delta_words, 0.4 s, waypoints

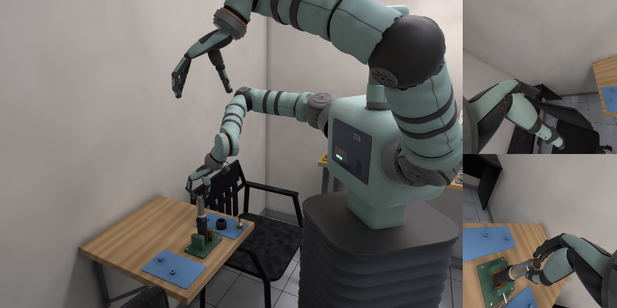R -122 516 945, 0 100 2, -100 0 6, 25, tips 13 20 104, 21 57 105, 6 57 105. L -58 109 629, 0 100 0, 98 0 20, 81, tips 13 10 103, 18 -89 104, 3 -90 105. Base. Camera 722, -1 36 93, 100 3 0

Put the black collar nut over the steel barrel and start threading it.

R right 20 down 18 away 36 tipnear 1 cw 12 open 39t500481500i499521500m500521500 L right 0 B500500500
